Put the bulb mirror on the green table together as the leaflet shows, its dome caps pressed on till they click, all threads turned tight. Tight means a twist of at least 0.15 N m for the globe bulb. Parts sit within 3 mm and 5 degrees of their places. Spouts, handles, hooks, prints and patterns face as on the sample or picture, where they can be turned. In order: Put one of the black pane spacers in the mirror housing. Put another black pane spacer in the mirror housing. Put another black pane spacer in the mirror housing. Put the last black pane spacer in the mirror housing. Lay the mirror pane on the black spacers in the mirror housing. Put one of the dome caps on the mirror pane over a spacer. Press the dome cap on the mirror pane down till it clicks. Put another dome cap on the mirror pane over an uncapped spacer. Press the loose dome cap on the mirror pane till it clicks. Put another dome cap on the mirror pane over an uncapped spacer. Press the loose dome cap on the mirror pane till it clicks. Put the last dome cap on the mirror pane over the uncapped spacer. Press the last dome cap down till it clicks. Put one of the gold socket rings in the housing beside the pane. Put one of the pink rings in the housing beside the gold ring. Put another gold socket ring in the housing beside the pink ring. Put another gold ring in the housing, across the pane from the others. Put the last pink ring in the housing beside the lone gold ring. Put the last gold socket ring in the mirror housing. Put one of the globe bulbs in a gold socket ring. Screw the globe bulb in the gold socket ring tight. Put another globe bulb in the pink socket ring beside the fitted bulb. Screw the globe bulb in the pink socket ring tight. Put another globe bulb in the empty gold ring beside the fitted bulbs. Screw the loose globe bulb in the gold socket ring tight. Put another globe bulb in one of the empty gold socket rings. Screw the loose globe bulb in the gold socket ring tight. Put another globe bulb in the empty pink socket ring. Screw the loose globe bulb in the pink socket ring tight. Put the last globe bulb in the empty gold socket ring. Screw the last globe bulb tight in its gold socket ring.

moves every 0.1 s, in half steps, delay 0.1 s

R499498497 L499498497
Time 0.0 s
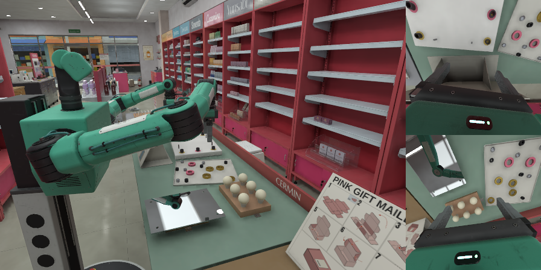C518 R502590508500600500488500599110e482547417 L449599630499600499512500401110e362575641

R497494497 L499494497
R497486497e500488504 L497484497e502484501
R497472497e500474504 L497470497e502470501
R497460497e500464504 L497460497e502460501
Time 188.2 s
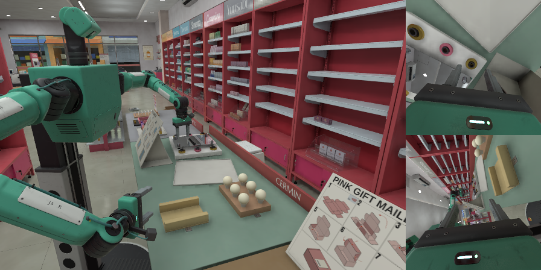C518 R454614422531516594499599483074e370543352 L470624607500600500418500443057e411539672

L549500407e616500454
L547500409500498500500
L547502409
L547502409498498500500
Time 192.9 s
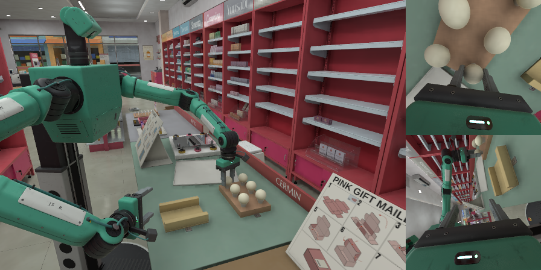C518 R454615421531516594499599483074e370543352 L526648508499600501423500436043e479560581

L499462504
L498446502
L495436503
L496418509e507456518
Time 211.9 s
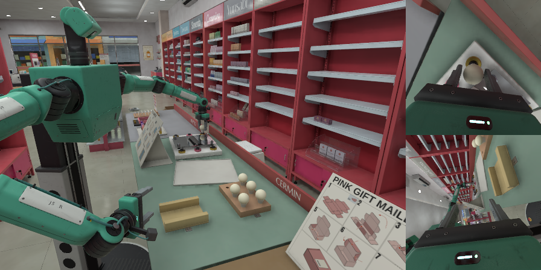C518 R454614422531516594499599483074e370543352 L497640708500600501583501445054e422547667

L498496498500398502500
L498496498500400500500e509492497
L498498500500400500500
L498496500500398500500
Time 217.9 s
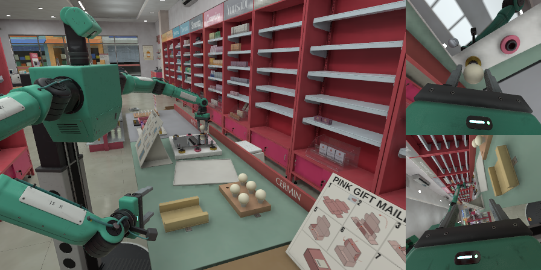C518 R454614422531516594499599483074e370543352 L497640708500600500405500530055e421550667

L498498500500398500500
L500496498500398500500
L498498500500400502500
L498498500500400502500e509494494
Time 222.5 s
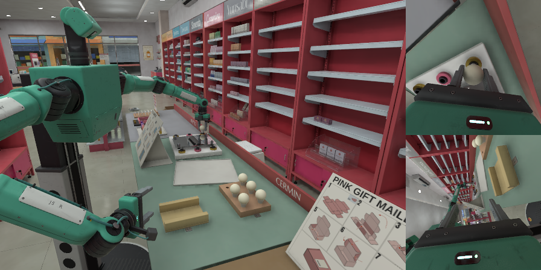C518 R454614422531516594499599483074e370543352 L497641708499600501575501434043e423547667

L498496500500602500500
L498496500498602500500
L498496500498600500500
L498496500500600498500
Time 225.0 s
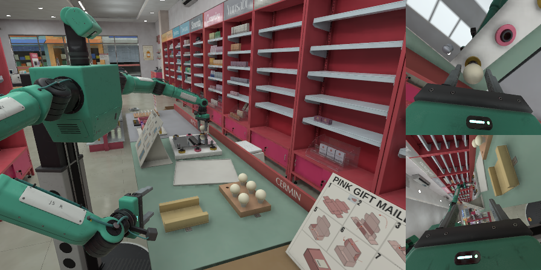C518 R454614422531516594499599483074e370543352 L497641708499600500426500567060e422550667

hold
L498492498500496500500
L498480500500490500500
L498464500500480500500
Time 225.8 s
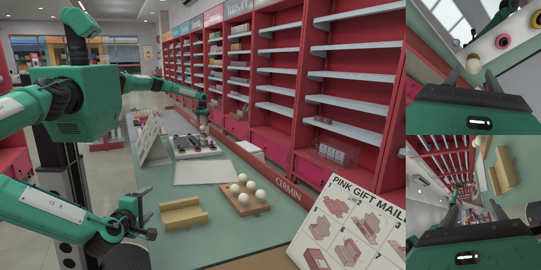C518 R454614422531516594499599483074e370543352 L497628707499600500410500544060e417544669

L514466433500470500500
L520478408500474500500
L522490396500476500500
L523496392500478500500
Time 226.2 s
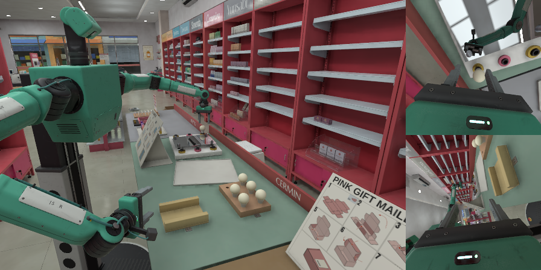C518 R454614422531516594499599483074e370543352 L502624689499600500403499525060e415542670

L523500392498478500500
L523500392498478500500
L523500394500478500500e530498489
L523500394500480500500
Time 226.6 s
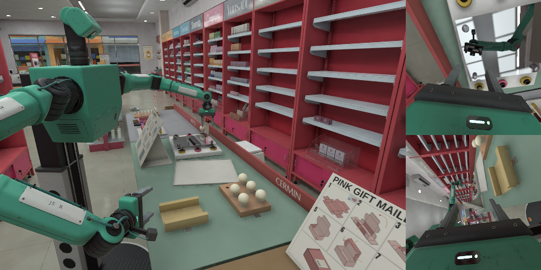C518 R454614422531516594499599483074e370543352 L508624663500600500400500507060e419542669

L523498394498480500500
L523500392498478500500
L525500395500478500500
L525500395500478500500
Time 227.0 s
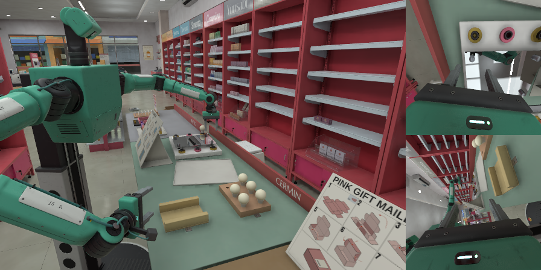C518 R454614422531516594499599483074e370543352 L513625642500600500400500493060e427544665

L523500394498478500500
L521500394498478500500e555506467
L523500394500478500500e555504463
L523500394500478500500e558510458
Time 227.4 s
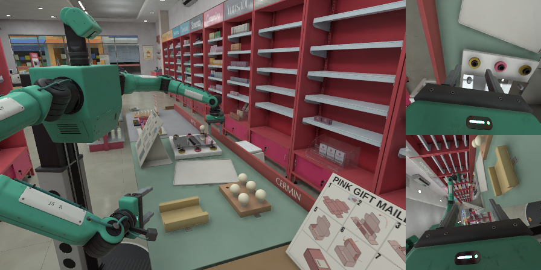C518 R454614421531516594499599483074e370543352 L520625616500600500403500474060e438545658

L522500396498480500500e561508454
L524500397498480500500e560512450
L525498395500478500500e561512444
L523500394500478500500e560512439
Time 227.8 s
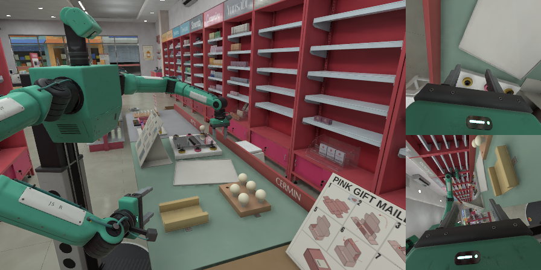C518 R454614421531516594499599483074e370543352 L526626593500600500409500459060e451548648

L523500394500478500500e558512435
L522500396498478500500e557512431
L522502396498480500500e553512428
L522500396500480500500e552510422
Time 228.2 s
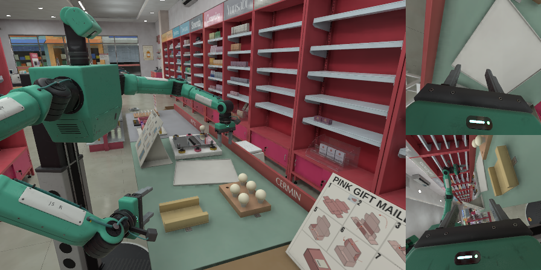C518 R454614421531516594499599483074e370543352 L530626573500600499416499446060e463550633

L522500396500478500500e549512417
L525500395500478498500e546512413
L524500397500478498500e543510408
L522500396498480500500e540510403
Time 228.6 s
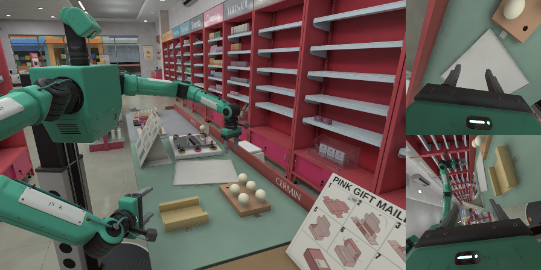C518 R454615421531516594499599483074e370543352 L536627549500600500426500433060e473552615

L522500396498480500500
L522502396500478500500
L524504399500476498500
L520512408498478498500
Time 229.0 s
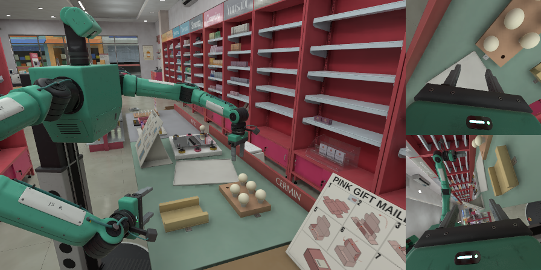C518 R454615421531516594499599483074e370543352 L542628526500600500438500421060e479554593

L515524426498484500500
L511532449500490500500e502514421
L505536472
L502526490
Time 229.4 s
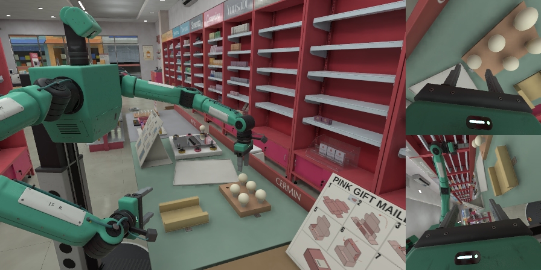C518 R454614421531516594499599483074e370543352 L545634514500600500445500416060e480558577

L498512500
L500500502
L498498502500500500500
hold
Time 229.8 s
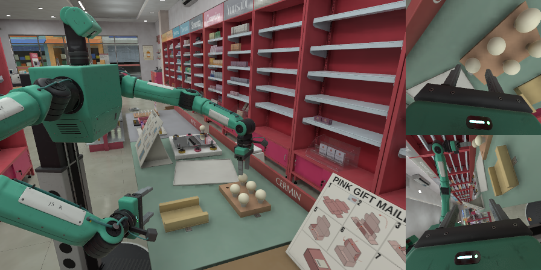C518 R454614421531516594499599483074e370543352 L545636513500600500445500416060e479559576

hold
hold
L497498504
L497498506
L497498506
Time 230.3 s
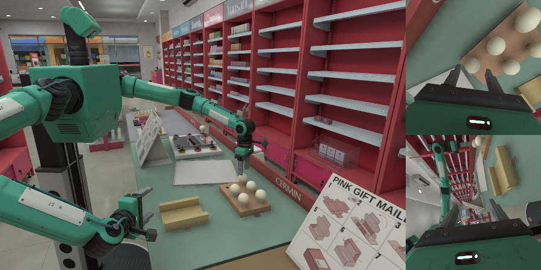C518 R454614421531516594499599483074e370543352 L545636513500600500445500416060e479559576

hold
hold
L497512504
L497528506
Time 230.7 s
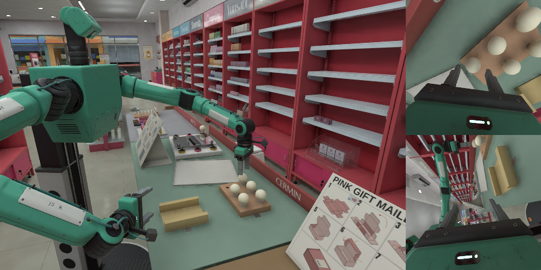C518 R454614421531516594499599483074e370543352 L545636514500600500445500416060e479560576

L495538505
L497540504
L498536502500500500500
L496530501
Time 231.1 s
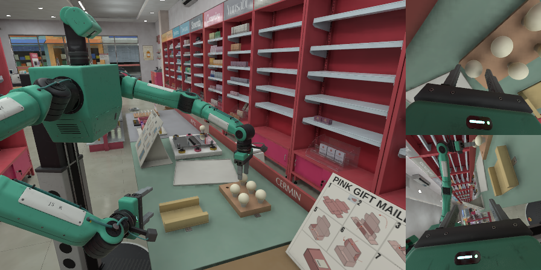C518 R454614421531516594499599483074e370543352 L545645514500600500445500416060e478564573

L498514502
hold
L498498502
L498498502500500500495
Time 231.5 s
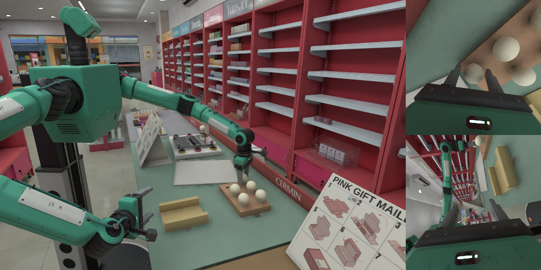C518 R454614421531516594499599483074e370543352 L545648514499600500445500416060e477566572

hold
hold
L498498502500500500495
hold
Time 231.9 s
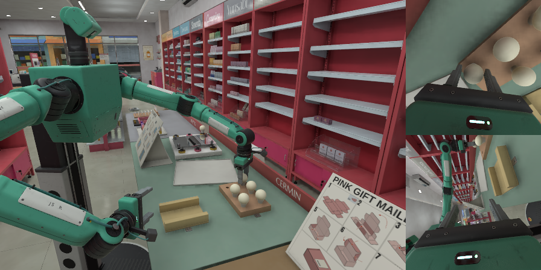C518 R454614421531516594499599483074e370543352 L545648514499600501445500416050e477566572

L497498504500500500495
hold
L498498502500500500495
hold
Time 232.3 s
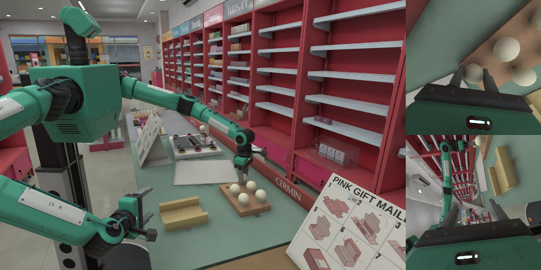C518 R454614421531516594499599483074e370543352 L545648514499600501445500416044e477566572

hold
hold
L497498504500500500495
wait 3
L496480501
L496462501
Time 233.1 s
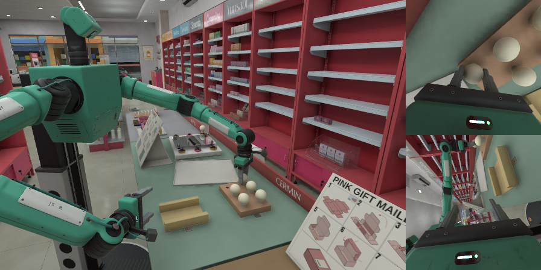C518 R454615421531516594499599483074e370543352 L545646514499600501445500416044e478565572

L497446504
L497436506e509466516
L496418509e510456524
L493408517500498500500e508452536
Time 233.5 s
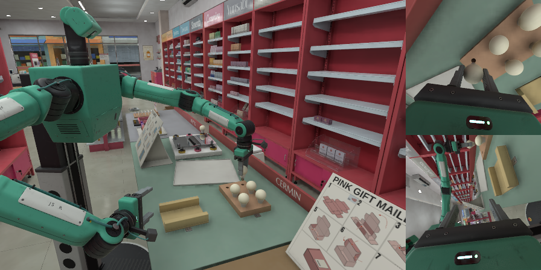C518 R454615421531516594499599483074e370543352 L545633515499600501445500416044e480558578

L483426538500486500500e505460554
L475454561500474500500
L470480578500468500500
L468494586498466500500
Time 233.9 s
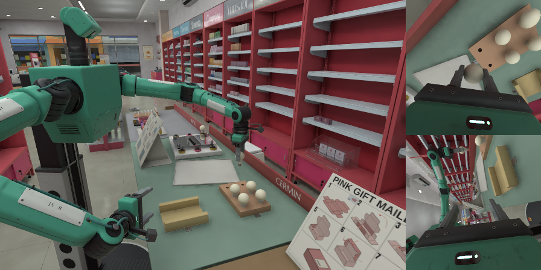C518 R454614421531516594499599483074e370543352 L539622528500600501463501407044e479551594

L464502589498464502500
L464500591500464502500e475498583
L464500591500464502500e472494580
L464502591500464500500
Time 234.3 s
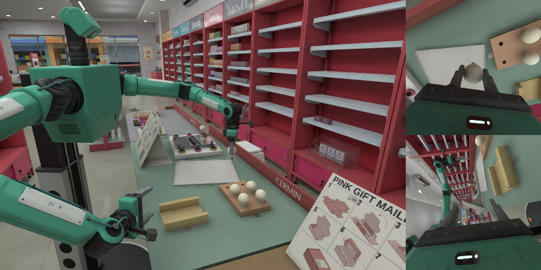C518 R454614421531516594499599483074e370543352 L533623545499600500486500401044e473551615

L464502591500464500500
L464502591500464502500
L464502591500464502500
L464502591500464500500e453494569
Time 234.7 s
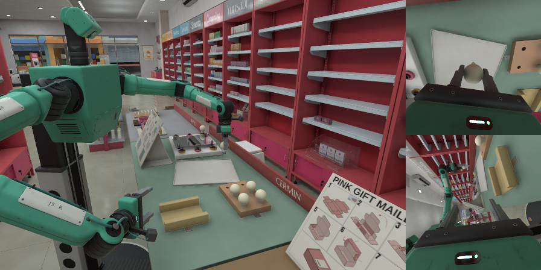C518 R454614421531516594499599483074e370543352 L525624565499600500513500401044e463551632

L465500591500464500500e452492565
L465500591500464500500e448494562
L464502589500464500500e449492556
L464502589500464502500
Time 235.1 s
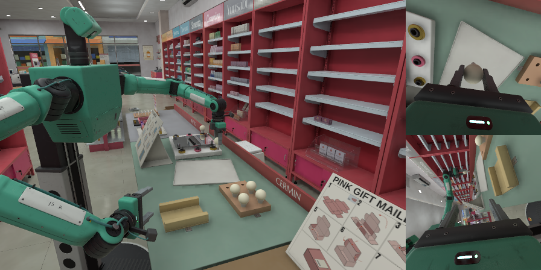C518 R454614421531516594499599483074e370543352 L517624584500600500540500408044e451549647

L464502591500464502500
L464502591500464500500
L464502589500464500500
L466500589500464500500
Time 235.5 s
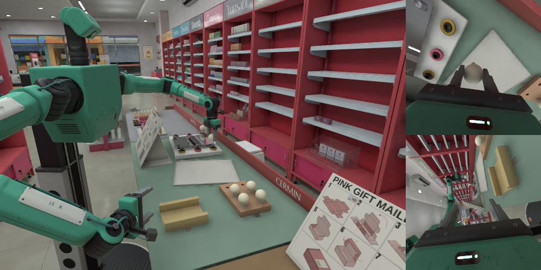C518 R454614421531516594499599483074e370543352 L509625606499600500566500425044e438548658

L466502589500464500500
L464502589500464500500
L464502589500464500500e444482531
L466500589500464500500
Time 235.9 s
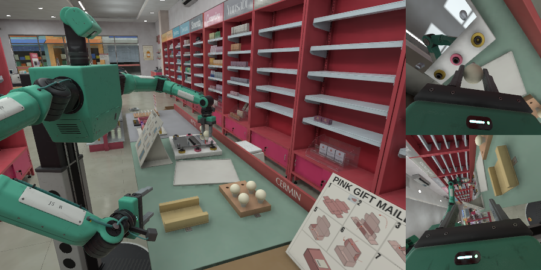C518 R454614422531516594499599483074e370543352 L502625624500600499582500443044e424545666

L464500589500464500500
L464502589500464500500
L464502589500464500500
L466502589500464500500
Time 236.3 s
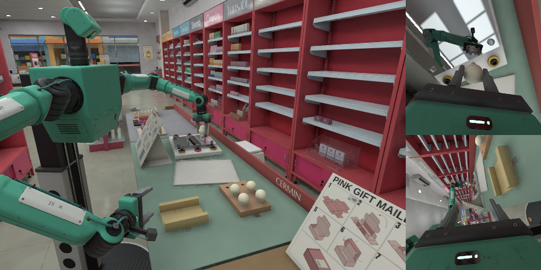C518 R454614422531516594499599483074e370543352 L493626645500600499596500471044e411542672

L466500589500464500500
L464502589500464500500
L464502589500464500500
L464500589502464500500
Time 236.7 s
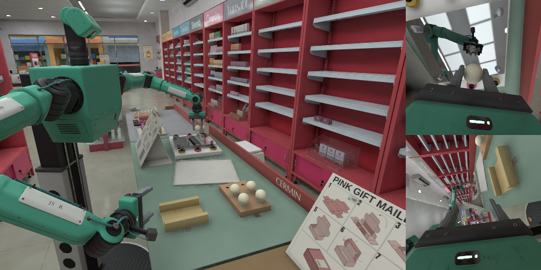C518 R454614422531516594499599483074e370543352 L487626663500600499600500495044e400539674

L464500587502464500500
L464502587500464500500
L464502587500464500500
L466502587500464500500
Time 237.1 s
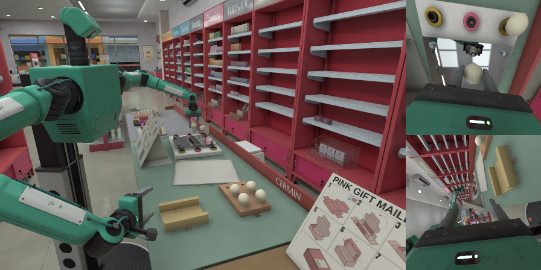C518 R454614422531516594499599483074e370543352 L479627682500600499597500522044e394537675

L470504580500464500500
L472508568500466500500
L476510555502474500500
L480512543502482500500
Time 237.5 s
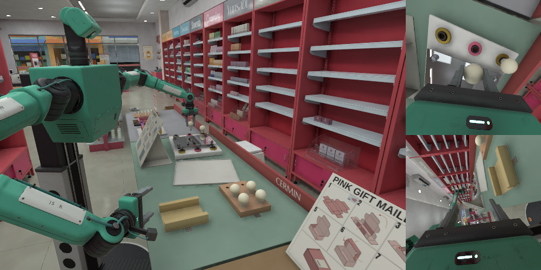C518 R454614422531516594499599483074e370543352 L473629699500600500588500547044e391536676

L486520532502490502500
L490526523
L494518509502500502500
hold
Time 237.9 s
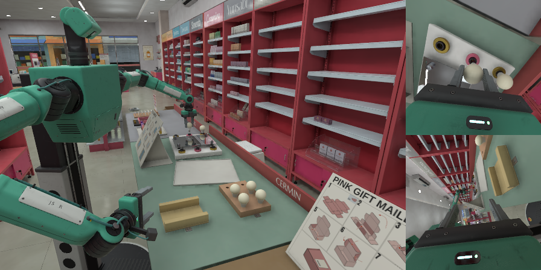C518 R454614422531516594499599483074e370543352 L471634703498600500587501549044e393537675

L498498500
hold
hold
L496504497500500498500
L496512497
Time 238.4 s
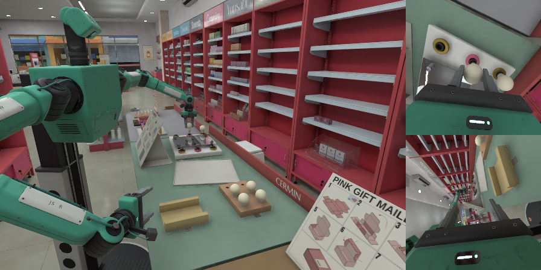C518 R454614422531516594499599483074e370543352 L471634703498600501587501549044e394537675

L496516497498500498500
L498516498
L498514500
L498512500
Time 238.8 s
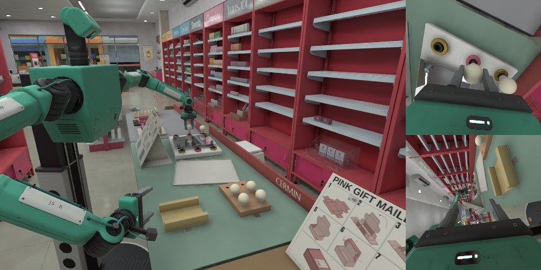C518 R454614422531516594499599483074e370543352 L471638702499600500587501549044e395538675

hold
hold
hold
L498502500500524500500
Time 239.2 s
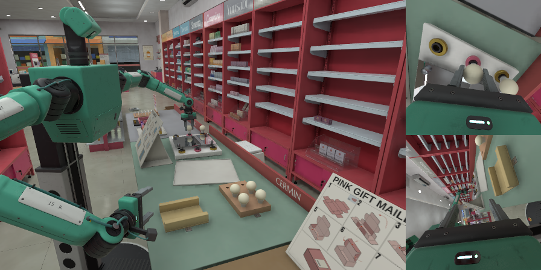C518 R454614421531516594499599483074e370543352 L471638702500600500587500549043e395538675

L498502500502550500500
L498502500502574500500
L498502500500592500500
L498502500500600500500
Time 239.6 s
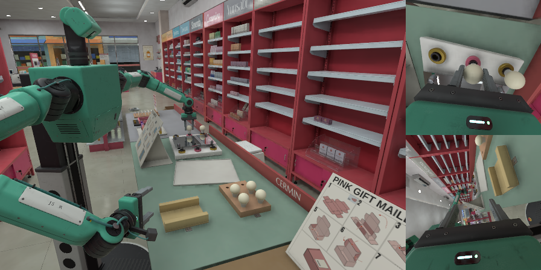C518 R454614422531516594499599483074e370543352 L471638702499600501600501510043e395538675

L498502500500600498500
L498502500500600498500
L498502500500602498500
L498502500500602500500
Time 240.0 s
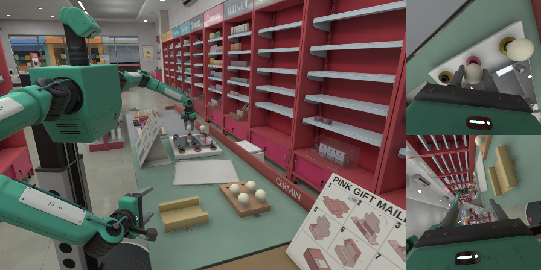C518 R454614421531516594499599483074e370543352 L471638702500600501580501439043e395538675

L498502500500600500500
L496502499500602498500
L496502501500602498500
L496502501500600500500
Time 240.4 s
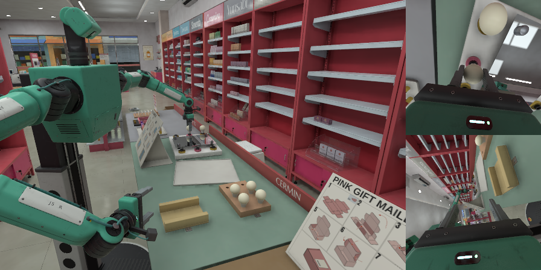C518 R454614421531516594499599483074e370543352 L471639702501600500507500400043e395538675

L496500501502600500500
L496500501502602500500
L498500502502602500500
L498500502502602498500
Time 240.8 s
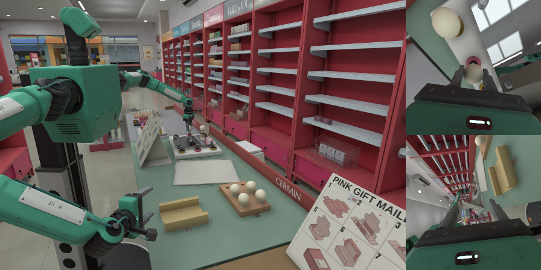C518 R454614422531516594499599483074e370543352 L471639702500600500445500417043e395538675

L497500504502600498500
L497500504502600498500
L497500504502602498500
L497500504502602498500
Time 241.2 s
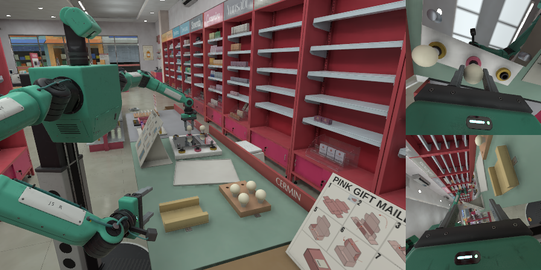C518 R454614421531516594499599483074e370543352 L471639702500600499403499477043e395538675

L497500504500600498500
L497500504500602498500
L499500504501598496500
L500500502501582496500
